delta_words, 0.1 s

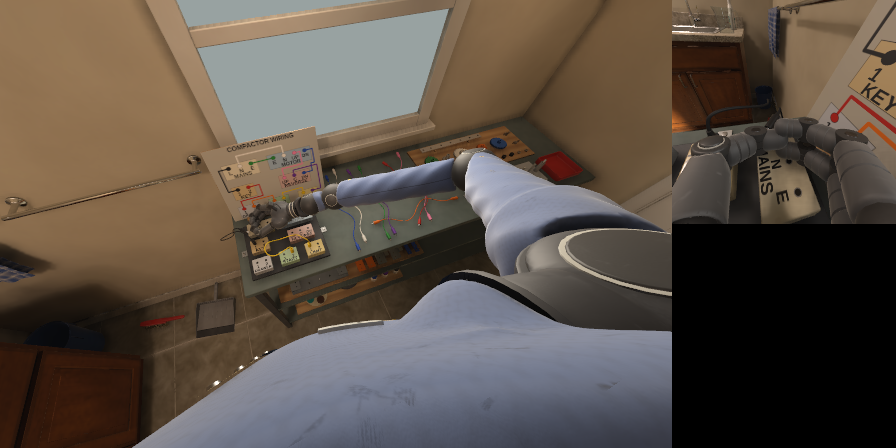R -332 818 501, -91 41 -7, -7 0 100, 0, tips 0 -7 157, 15 -2 156, -15 1 160. Base. Head -19 58. Camera 1734, 0 85 52, 100 0 0

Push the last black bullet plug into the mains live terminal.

R right 2 down 6 near 1 tipaway 0t500517488i500489494m500486489 B500500500
